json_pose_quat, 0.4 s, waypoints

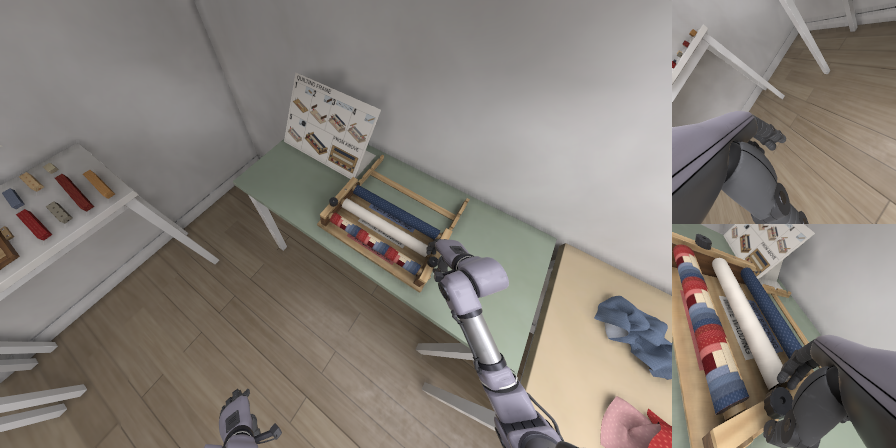R 410 -359 904, 0 1 -100, 99 -16 0, 47, tips 14 16 124, 23 77 125, 5 77 125, -11 40 63, -27 38 57. L 84 265 753, -25 5 -97, -87 -45 20, 96, tips 15 12 123, 26 -105 124, 5 -106 125, -16 -106 122, -40 -102 103. Base. Camera 224 -10 1597, 47 -7 -88, -16 -99 0
{"right": {"position": [0.410, -0.359, 0.904], "rotation": [0.004, -0.763, -0.647, -0.004], "gripper": 0.047, "thumb": [0.014, 0.016, 0.124], "index": [0.023, 0.077, 0.125], "middle": [0.005, 0.077, 0.125], "ring": [-0.011, 0.040, 0.063], "little": [-0.027, 0.038, 0.057]}, "left": {"position": [0.084, 0.265, 0.753], "rotation": [0.044, 0.844, -0.520, -0.124], "gripper": 0.096, "thumb": [0.015, 0.012, 0.123], "index": [0.026, -0.105, 0.124], "middle": [0.005, -0.106, 0.125], "ring": [-0.016, -0.106, 0.122], "little": [-0.040, -0.102, 0.103]}, "base": [0.000, 0.000, 0.000]}

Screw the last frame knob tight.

{"right": {"position": [0.409, -0.356, 0.925], "rotation": [0.005, -0.764, -0.645, -0.005], "thumb": [0.014, 0.015, 0.124], "ring": [-0.011, 0.040, 0.066], "little": [-0.027, 0.038, 0.059]}, "left": {"rotation": [0.042, 0.846, -0.518, -0.117]}}
